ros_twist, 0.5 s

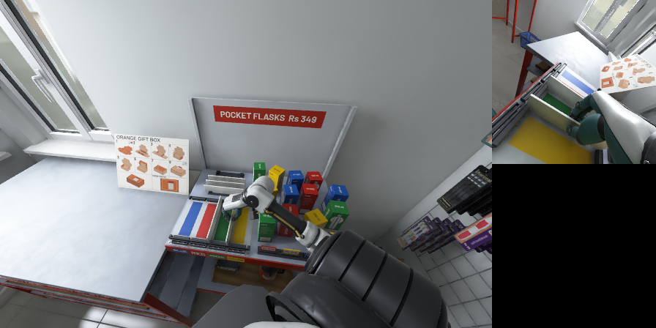R 389 -259 44, 2 8 -100, 74 66 7, 1, tips 15 38 124, 24 55 125, 6 55 125, -10 43 56, -22 41 52. Base. Head -40 40. Camera 58 -60 674, 58 -49 -65, -64 -77 0

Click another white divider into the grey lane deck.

twist: {linear: {x: 0.002, y: -0.002, z: -0.006}, angular: {x: 0.03, y: 0.03, z: 0.00}}
gripper: {position: 0.000}
thumb: {thumb_x: 0.000, thumb_y: 0.004, thumb_z: -0.002}
index: {index_x: -0.001, index_y: -0.003, index_z: -0.001}
middle: {middle_x: -0.001, middle_y: -0.002, middle_z: -0.002}
ring: {ring_x: 0.000, ring_y: 0.000, ring_z: 0.000}
little: {little_x: 0.000, little_y: 0.000, little_z: 0.000}
cmd_vel: {linear: {x: 0.000, y: 0.000}, angular: {z: 0.000}}
head: {pan: 0.00, tilt: 0.00}
